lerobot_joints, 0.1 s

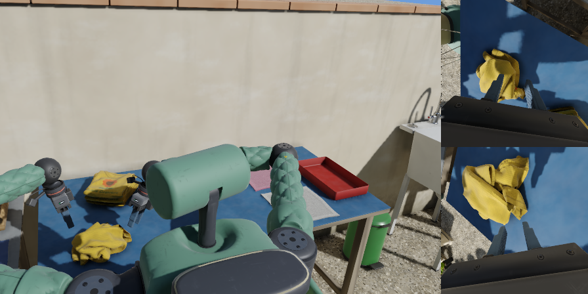R joints 95 33 -94 120 97 -65 38, 612 71 890, -4 39 -92, 72 -63 -30, 34. L joints 105 65 -101 119 106 -81 -25, 653 295 916, -6 -21 -98, 97 20 -11, 44. Torso joints 523. Base. Camera -552 253 1736, 83 -37 -41, -38 -92 5
{"right_j1.pos": 94.8, "right_j2.pos": 33.1, "right_j3.pos": -93.5, "right_j4.pos": 119.6, "right_j5.pos": 96.8, "right_j6.pos": -64.6, "right_j7.pos": 38.5, "right_grip.pos": 31, "left_j1.pos": 104.7, "left_j2.pos": 64.5, "left_j3.pos": -101.4, "left_j4.pos": 118.6, "left_j5.pos": 106.3, "left_j6.pos": -81.1, "left_j7.pos": -25.1, "left_grip.pos": 40, "t1.pos": 523.0, "forward.pos": 0.0, "left.pos": 0.0, "turn_left.pos": 0.0}

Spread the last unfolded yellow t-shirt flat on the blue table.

{"right_j1.pos": 96.1, "right_j2.pos": 32.1, "right_j3.pos": -94.3, "right_j4.pos": 119.6, "right_j5.pos": 95.9, "right_j6.pos": -66.1, "right_j7.pos": 31.7, "right_grip.pos": 31, "left_j1.pos": 105.4, "left_j2.pos": 66.0, "left_j3.pos": -101.7, "left_j4.pos": 120.4, "left_j5.pos": 105.6, "left_j6.pos": -80.9, "left_j7.pos": -26.5, "left_grip.pos": 40, "t1.pos": 521.4, "forward.pos": 0.0, "left.pos": -0.1, "turn_left.pos": 0.0}
